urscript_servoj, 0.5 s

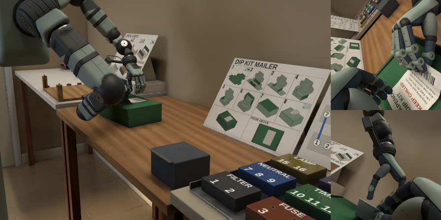R joints 32 42 78 114 -65 12 -131, 431 -44 904, 63 56 -55, 64 3 77, 0, tips 14 34 103, 17 43 104, 4 43 104, -10 47 101. L joints 115 -5 16 83 -25 -22 -65, 502 -25 919, -1 1 -100, -6 100 1, 35, tips 13 -15 105, 18 -63 106, 4 -63 105, -10 -64 102. Torso joints 785. Base. Camera -253 -1259 1198, 58 78 -25, 80 -60 0
servoj([0.5628, 0.7389, 1.3528, 1.9839, -1.1293, 0.2040, -2.2787]) # right
rq_move(255) # right
set_thumb([0.014, 0.034, 0.103]) # right
set_index([0.017, 0.043, 0.104]) # right
set_middle([0.004, 0.043, 0.104]) # right
set_ring([-0.010, 0.047, 0.101]) # right
servoj([1.9994, -0.0803, 0.2712, 1.4476, -0.4405, -0.3753, -1.1362]) # left
rq_move(143) # left
set_thumb([0.013, -0.015, 0.105]) # left
set_index([0.018, -0.063, 0.106]) # left
set_middle([0.004, -0.063, 0.105]) # left
set_ring([-0.010, -0.064, 0.102]) # left
set_torso([0.785])
set_base([0.000, 0.000, 0.0000])

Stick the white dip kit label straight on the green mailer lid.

servoj([0.5627, 0.7398, 1.3526, 1.9843, -1.1294, 0.2036, -2.2783]) # right
set_thumb([0.014, 0.044, 0.099]) # right
set_index([0.017, 0.036, 0.101]) # right
set_middle([0.004, 0.039, 0.102]) # right
servoj([1.9083, -0.1120, 0.2689, 1.3821, -0.4308, -0.3431, -1.1450]) # left
set_index([0.017, -0.063, 0.106]) # left
set_base([0.000, 0.000, 0.0002])
